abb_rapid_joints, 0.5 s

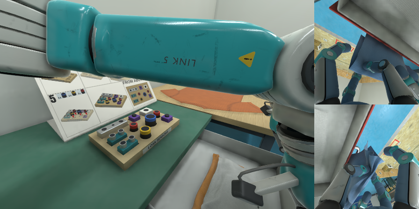R joints 70 59 -80 111 92 -102 -147, 340 -305 809, -37 -33 -87, -73 -47 50, 0, tips 0 -1 119, 50 0 123, 0 11 121, -98 0 107. L joints 83 -3 -81 85 -95 54 142, 233 -225 813, -25 -45 -86, 69 54 -48, 0, tips 0 0 118, 47 0 123, 0 -12 122, -95 0 110. Torso joints 381. Base. Head 0 22. Camera 170 0 1009, 93 0 -38, 0 -100 0
T_ROB_R: MoveAbsJ [70.3,58.6,-80.3,110.8,92.0,-101.9,-146.5], vmax, fine, tool0;
T_ROB_R: g_MoveTo 0.0;
T_ROB_R: Set_thumb [0.0,-1.2,119.4];
T_ROB_R: Set_index [49.8,0.0,123.2];
T_ROB_R: Set_middle [0.0,10.8,121.4];
T_ROB_R: Set_ring [-98.2,0.0,106.6];
T_ROB_L: MoveAbsJ [83.4,-3.4,-81.4,84.5,-95.0,54.4,141.8], vmax, fine, tool0;
T_ROB_L: g_MoveTo 0.0;
T_ROB_L: Set_thumb [0.0,-0.4,118.0];
T_ROB_L: Set_index [46.6,0.0,123.5];
T_ROB_L: Set_middle [0.0,-11.9,122.2];
T_ROB_L: Set_ring [-95.1,0.0,109.6];
Set_torso [380.7];
Set_base [0.0,0.0,0.0];
Set_head [0.0,22.1];

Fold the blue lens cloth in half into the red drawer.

T_ROB_R: Set_thumb [0.0,5.3,114.3];
T_ROB_R: Set_index [49.9,0.0,123.2];
T_ROB_R: Set_middle [0.0,0.3,116.1];
T_ROB_R: Set_ring [-97.9,0.0,105.9];
T_ROB_L: Set_thumb [0.0,-5.0,114.9];
T_ROB_L: Set_index [46.8,0.0,123.6];
T_ROB_L: Set_middle [0.0,0.0,115.4];
T_ROB_L: Set_ring [-96.4,0.0,108.9];
Set_head [0.0,22.3];
